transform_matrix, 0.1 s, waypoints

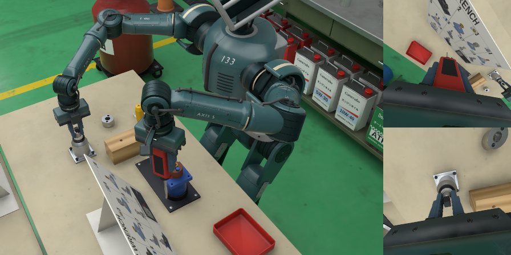R 565 -210 106, 0 0 -100, -100 0 0, 19. L 488 299 372, -3 -1 -100, 49 -87 0, 42. Base. Camera 808 954 1163, -39 -62 -68, -85 53 -1
right matrix: 0.003 -1.000 -0.003 0.565 -1.000 -0.003 -0.003 -0.210 0.003 0.004 -1.000 0.106; gripper: 0.019
left matrix: 0.872 0.489 -0.025 0.488 0.489 -0.872 -0.013 0.299 -0.028 -0.001 -1.000 0.372; gripper: 0.042
base: 0.000 0.000 0.000

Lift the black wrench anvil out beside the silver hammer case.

right matrix: 0.003 -1.000 -0.007 0.564 -1.000 -0.003 -0.004 -0.211 0.004 0.007 -1.000 0.105; gripper: 0.007
left matrix: 0.873 0.488 -0.019 0.488 0.488 -0.873 -0.009 0.299 -0.021 -0.001 -1.000 0.374; gripper: 0.027
base: -0.001 0.000 0.000
